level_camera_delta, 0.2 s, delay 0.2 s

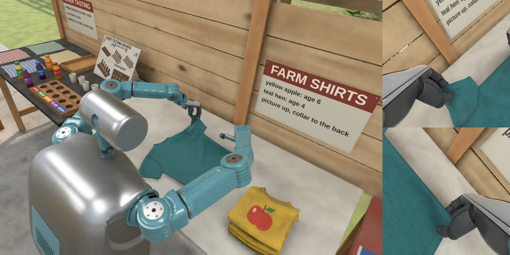R 267 882 923, -13 97 -19, 55 23 81, 19, tips 15 28 124, 21 63 125, 4 63 125. L 56 794 1137, 14 99 -6, -77 7 -64, 0, tips 16 -43 122, 21 -56 125, 4 -53 123. Base. Camera 906, 3 60 80, 100 -4 0

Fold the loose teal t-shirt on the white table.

R502500504500500500488t500506500i500494500m500494500 L500500500t501487495i499511496m500502499 B500500500
